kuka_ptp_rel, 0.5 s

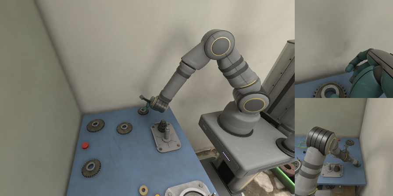R joints 29 36 11 117 90 -53 19, 422 -283 62, 49 -42 -77, -65 -76 0, 30, tips 13 9 93, 13 68 93, 5 36 62. Torso joints 542. Base. Camera 554 322 586, -18 -78 -60, -97 23 -1

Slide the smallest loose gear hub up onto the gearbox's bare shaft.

PTP_REL {A1 -0.35, A2 2.76, A3 -0.53, A4 -1.13, A5 -1.15, A6 0.34, A7 0.87}
GRIP(28.6)
SET_thumb({thumb_x 0.0, thumb_y 1.1, thumb_z -0.6})
SET_index({index_x 0.1, index_y 0.5, index_z 0.2})
SET_middle({middle_x 0.0, middle_y 0.1, middle_z 0.5})
